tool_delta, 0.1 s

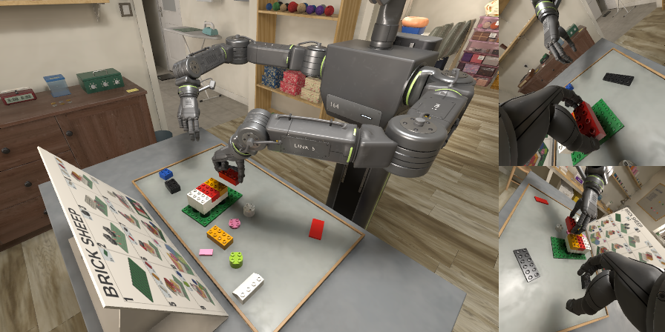R -173 397 727, -1 100 0, 12 0 -99, 44, tips 13 11 105, 20 68 105, 5 68 105, -8 34 56, -18 33 50. L -47 424 547, 1 100 1, 78 0 -63, 59, tips 12 -4 104, 20 -76 105, 6 -76 105, -8 -34 48, -18 -34 43. Base. Camera 535, 1 59 81, 100 -1 0

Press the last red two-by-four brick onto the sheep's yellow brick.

R500500500500500500501t500499500i500499500m500499500r500500500l500499499 L475465507500499498485t501482499i499509500m500510499r500499499l500499499 B500500500
